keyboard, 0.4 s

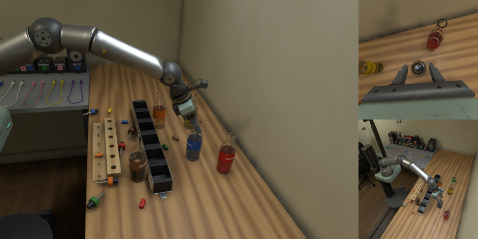R 107 499 764, 50 87 6, 11 0 -99, 56. Base. Camera 655, 5 53 85, 100 -9 0

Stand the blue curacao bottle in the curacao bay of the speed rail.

> x44
